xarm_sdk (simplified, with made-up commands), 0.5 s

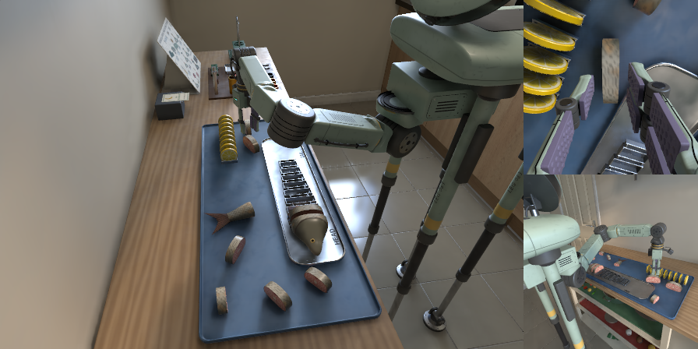R 629 -264 94, 0 0 -100, -91 -41 1, 34. Base. Camera 708 758 700, -9 -77 -63, -99 14 -2
arm.set_servo_cartesian([629.0, -263.5, 94.3, 179.7, -0.1, -66.0])
arm.set_gripper_position(240)
base.move(0.0, 0.0, 0.0)

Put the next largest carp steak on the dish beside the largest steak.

arm.set_servo_cartesian([624.7, -254.2, 56.7, 179.6, -0.1, -65.9])
arm.set_gripper_position(106)
